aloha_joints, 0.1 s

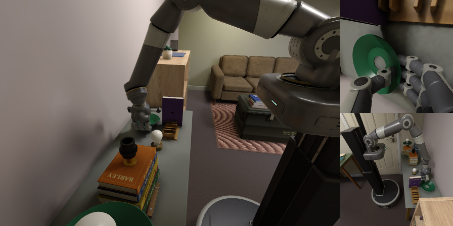R joints 9 65 0 89 -64 36 -65, 641 -212 28, 4 -44 -90, -8 89 -44, 0, tips 0 -11 175, 30 7 177, 0 11 178, -30 7 177. Torso joints 903. Base. Camera 385 532 510, 13 -88 -46, -99 -16 2
[0.157, 1.135, -0.002, 1.548, -1.118, 0.634, -1.129, 0.00, 0.000, -0.011, 0.175, 0.030, 0.007, 0.177, 0.000, 0.011, 0.178, -0.030, 0.007, 0.177, 0.903, 0.000, 0.000, 0.000]

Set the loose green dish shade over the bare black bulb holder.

[0.158, 1.135, -0.001, 1.547, -1.118, 0.633, -1.131, 0.00, 0.000, 0.003, 0.168, 0.030, 0.001, 0.174, 0.000, 0.000, 0.174, -0.030, 0.001, 0.175, 0.903, 0.000, 0.000, 0.000]
